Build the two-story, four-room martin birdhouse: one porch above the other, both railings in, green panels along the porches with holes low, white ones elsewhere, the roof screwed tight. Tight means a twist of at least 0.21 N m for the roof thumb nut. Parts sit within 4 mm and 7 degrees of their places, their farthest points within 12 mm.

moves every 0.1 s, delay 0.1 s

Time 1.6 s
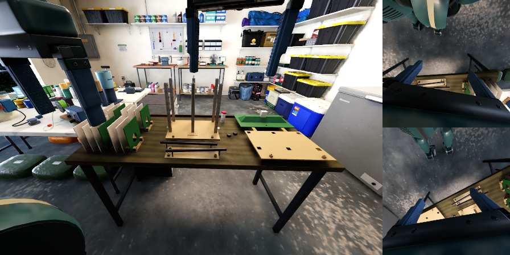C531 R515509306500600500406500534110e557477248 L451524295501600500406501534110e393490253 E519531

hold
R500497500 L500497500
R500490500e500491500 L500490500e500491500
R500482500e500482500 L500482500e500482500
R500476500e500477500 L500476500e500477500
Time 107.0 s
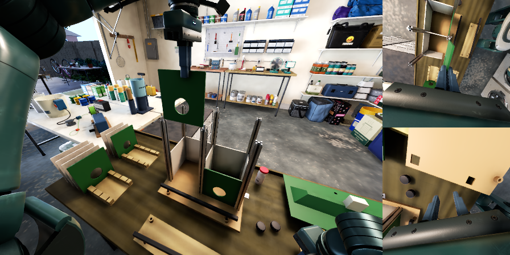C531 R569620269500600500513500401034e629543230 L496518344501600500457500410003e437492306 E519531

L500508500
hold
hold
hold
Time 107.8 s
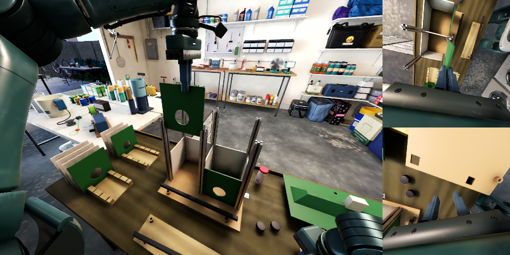C531 R569620269500600500514500401034e629543230 L496531345500600500457500410003e433495308 E519531

L500554500e486514508
L500555500e489516510
L500555500497500501500e494517511
L500555499495500502500
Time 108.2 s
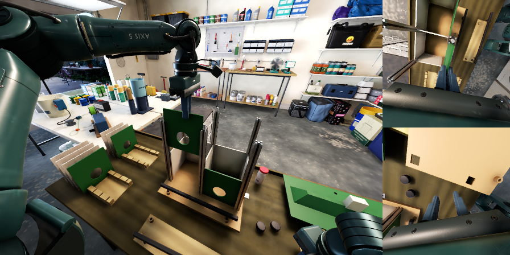C531 R569620269500600500514500401034e630543231 L496554345500600499457499410004e429502312 E519531

L500555499494500503500
L499555499494500503506
L499556500
L499555500e505519511
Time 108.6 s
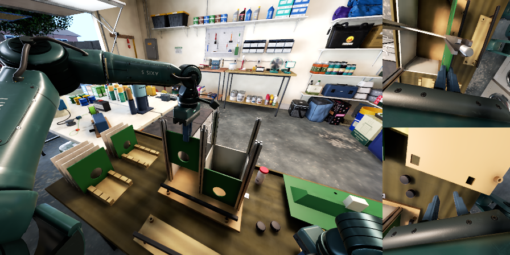C531 R569620269500600500513500401034e629543230 L496577345497600492458492410005e430511318 E519531

L500555500499499501506e506518510
L500553499e507519510
L500544499499500500500
L500532500
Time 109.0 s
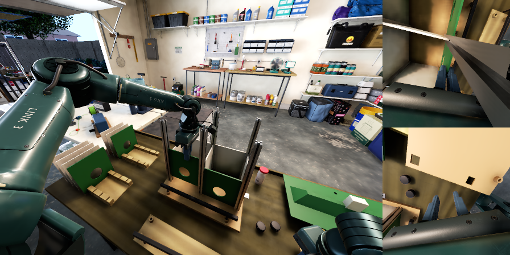C531 R569620269500600500513500401034e629543230 L496599344497600492458491410005e432518322 E519531

L499520500
L499512500499500501510
L500506500499500501509
hold
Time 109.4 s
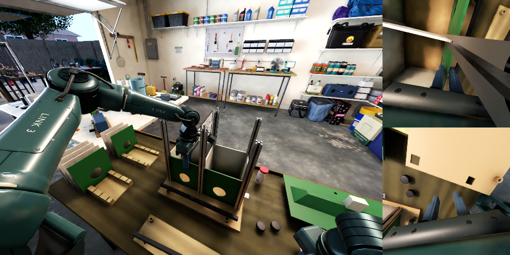C531 R569620269500600500514500401034e629543230 L496605345496600491458491410015e433522323 E519531

hold
hold
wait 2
L500487500500500500519
L500472500
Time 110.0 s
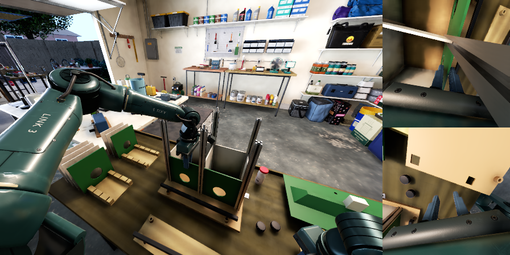C531 R569620269500600500514500401034e629543230 L496603345496600491458490410016e433521323 E519531

L500456500
L500448499e494476489
L500443498500501500500e495474487
L501443497500502500500e497477487
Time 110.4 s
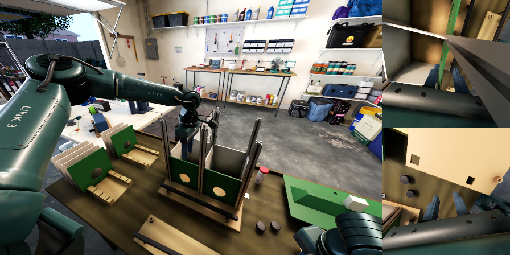C531 R569620269500600500513500401034e629543231 L496583344497600491458491410033e431512319 E519531

L502443494500503500500e498479488
L502444491500505500500e500479488
L502444489501506500500e501479487
L503447487501508500500e503481487
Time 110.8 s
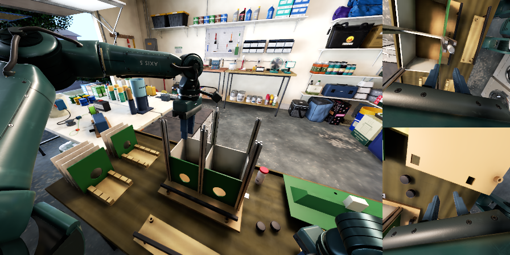C531 R569620269500600500513500401034e629543231 L497559341496600492452492413033e430503314 E519531

L505457481501511500500
L507471474501515499500
L508489469501518499500
L508505468501519499500
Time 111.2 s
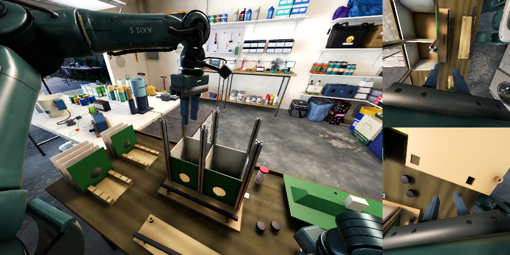C531 R569620269500600500514500401034e629543231 L499545331496600495435494424033e430498310 E519531

L508525470501518499500
L507540473500516499500e498508506
L506549475500514499500e500510508
L506552476500513499500e503512510
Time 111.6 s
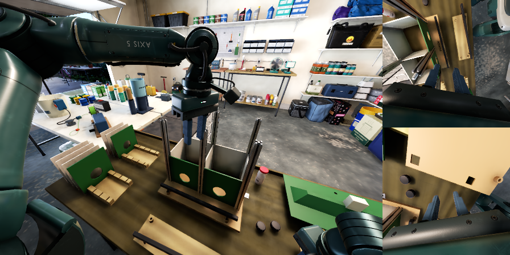C531 R569620269500600500513500401034e629543230 L502560319496600497419496442033e429501312 E519531

L506553477501513499500e507513511
L506552478500513499500e510515512
L506552477500513498500e514516513
L506552477500513498500e517516513
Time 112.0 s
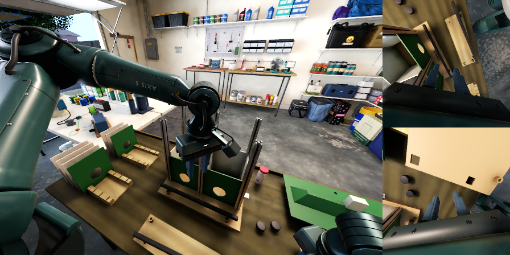C531 R569620269500600500514500401034e629543230 L505582309498600499409497458033e434507317 E519531

L506552477500513499500
L506552477500513499500
L506551477501513498500
L505549478501513498500
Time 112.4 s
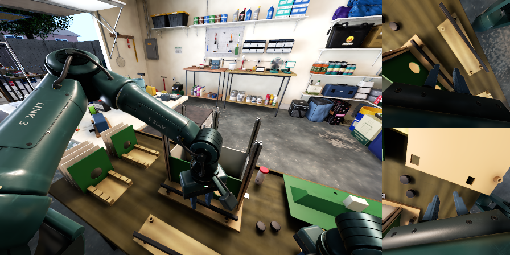C531 R569620269500600500513500401034e629543230 L507604299499600500403499476033e444515322 E519531

L504541483500510499500e526519507
L503531490500506499500e519514504
L502516496
L500505499
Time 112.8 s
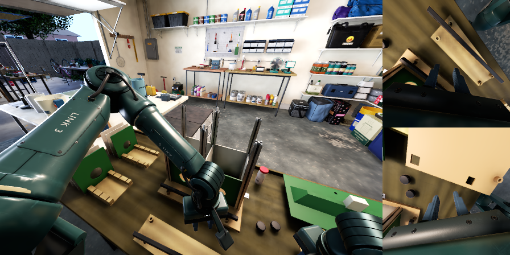C531 R569620269500600500514500401034e629543230 L508618294500600500401500487033e453521324 E519531

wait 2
L500500500
hold
B500499500
B498497500
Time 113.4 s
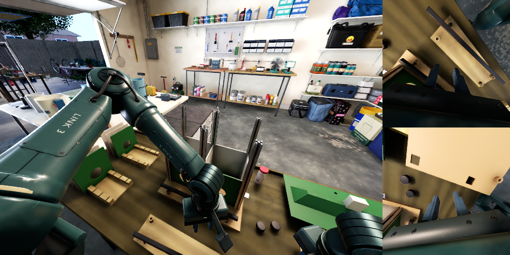C531 R569620269500600500514500401034e630543230 L508618294501600500401501486033e453521324 E519531

B496493499
B494488499
B493483499
B491479499
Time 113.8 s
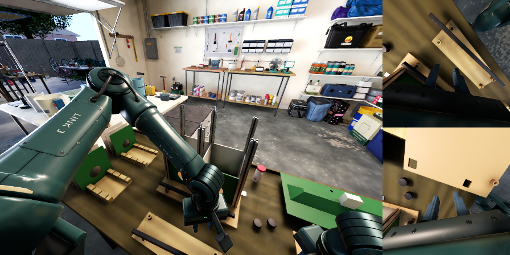C531 R569620269500600500513500401034e630543230 L508618294501600500401501486033e453521324 E519531

B489476498
B487473498
B486470498
B485468498
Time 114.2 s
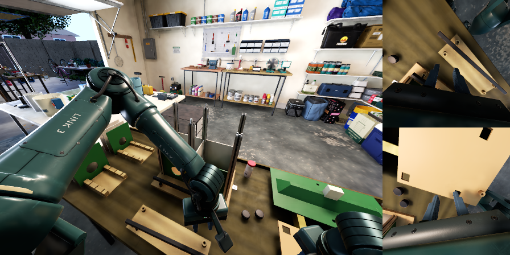C531 R569620269500600500514500401034e630543230 L508618294501600500401501486033e453521324 E519531

B484466497
B483463497
B483462497
B482461497
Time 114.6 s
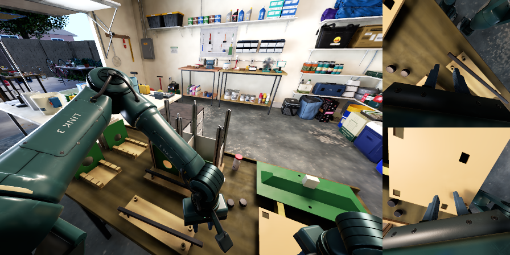C531 R569620269500600500514500401034e629543231 L508618294501600500401501486033e453521324 E519531

B482461497
B482460497
B482461497
B482461498
